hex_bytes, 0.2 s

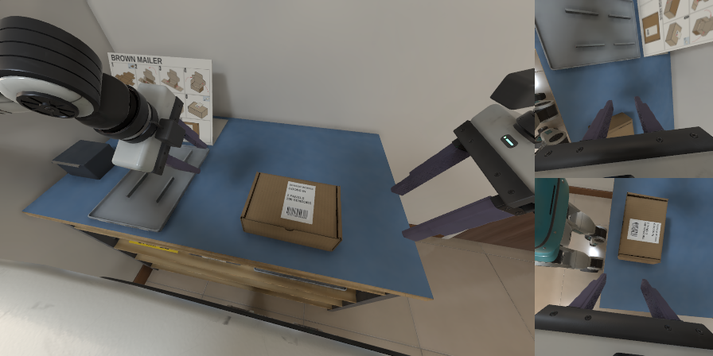R 246 275 158, -25 97 6, 23 0 97, 80. L -164 287 303, 11 86 49, 20 -50 84, 50. Base. Head 12 50. Camera 478, 0 77 64, 100 0 0

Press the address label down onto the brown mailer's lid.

done
